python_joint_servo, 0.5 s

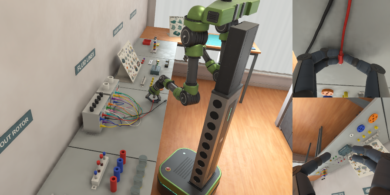R joints 16 -16 141 -30 -97 -95, 398 -339 1087, 47 6 -88, 17 97 16, 47, tips 0 -33 130, 12 32 131, -12 31 130. L joints -27 -16 103 -36 -63 -107, 402 117 851, 9 -9 -99, 83 55 2, 9, tips 0 13 130, 12 -13 130, -12 -13 131. Torso joints 758. Base. Camera -547 1418 1895, 52 -67 -53, -76 -65 7
right.servo_j([0.272, -0.285, 2.467, -0.517, -1.690, -1.661])
right.gripper.move(0.047)
right.move_thumb(0.000, -0.033, 0.130)
right.move_index(0.012, 0.032, 0.131)
right.move_middle(-0.012, 0.031, 0.130)
left.servo_j([-0.467, -0.280, 1.792, -0.630, -1.102, -1.868])
left.gripper.move(0.009)
left.move_thumb(0.000, 0.013, 0.130)
left.move_index(0.012, -0.013, 0.130)
left.move_middle(-0.012, -0.013, 0.131)
torso.move(0.758)
base.move(0.000, 0.000, 0.000)

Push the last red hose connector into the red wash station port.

right.move_thumb(0.000, -0.033, 0.129)
right.move_middle(-0.012, 0.032, 0.130)
left.servo_j([-0.468, -0.278, 1.785, -0.631, -1.098, -1.865])
left.gripper.move(0.000)
left.move_thumb(0.000, -0.008, 0.112)
left.move_index(0.012, 0.004, 0.121)
left.move_middle(-0.012, 0.004, 0.121)
